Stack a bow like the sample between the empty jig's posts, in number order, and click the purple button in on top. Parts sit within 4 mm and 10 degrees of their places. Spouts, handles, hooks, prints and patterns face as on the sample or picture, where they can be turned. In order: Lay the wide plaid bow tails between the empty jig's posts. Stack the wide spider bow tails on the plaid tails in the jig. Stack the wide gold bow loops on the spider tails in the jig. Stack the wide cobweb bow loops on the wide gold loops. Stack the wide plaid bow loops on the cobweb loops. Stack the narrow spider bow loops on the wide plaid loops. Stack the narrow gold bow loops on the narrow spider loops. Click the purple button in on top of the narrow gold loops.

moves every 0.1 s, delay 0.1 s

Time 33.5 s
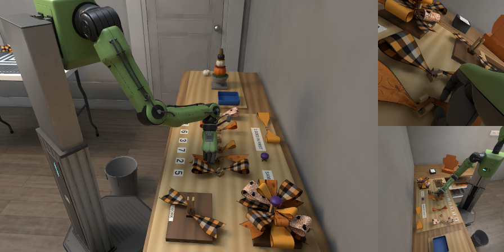C533 R524686475506600499485500401005t518531607i518559608m506544572r490540564e464619464

Rm500500497
hold
R500496500i501494497m500500497r500501498
R500489500499500499500
R500479500498499498500
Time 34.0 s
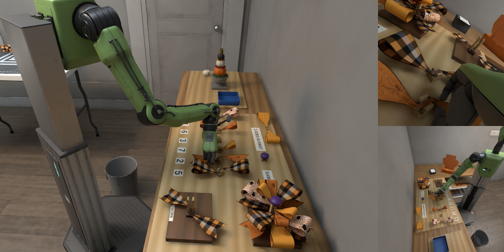C533 R524685475507600499485500401005t518531607i518560609m506544567r490541560e464618464

R500469500497499497500
R501466501498495497500
R503472503501489497500
R504481505502484498500
R505489507503482499500
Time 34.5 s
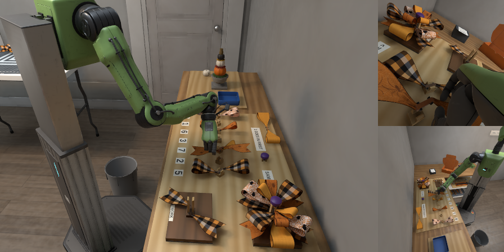C533 R525671476512599499496499400005t518531607i518560609m506544567r490541560e462616456

R506493508503482500500
R506495510502482501500
R505496510502482502500
R505496510501482501500
R505496510501482501500
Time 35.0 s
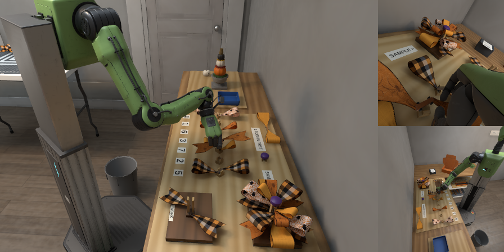C533 R528668481509599507531504405005t518531607i518560609m506544567r490541560e461615452

R505496510501482501500
R504497510500482501500
R504497510500482500500
R504497511500482500500
R504497511499481500500
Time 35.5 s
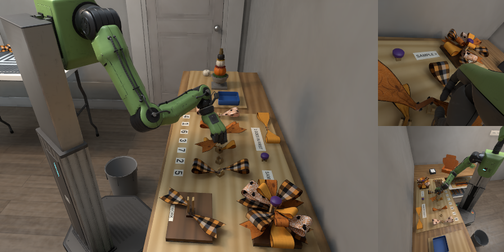C533 R530666486505599509560505420005t518531607i518560609m506544567r490541560e460614449

R504496510499482500500
R504496510499482499500
R504496511498482499500
R504497510498482499500
R503497510498483499500
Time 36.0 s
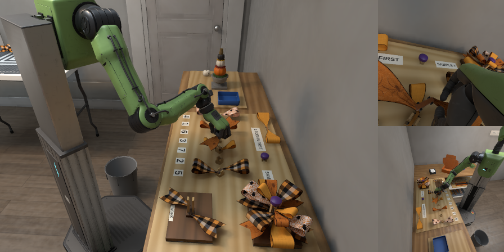C533 R532664492503600507582502443005t518531607i518560609m506544567r490541560e460614446

R502496509498485499500
R502496507498487499500
R502497506498489499500
R501499504499493499500
R501499502
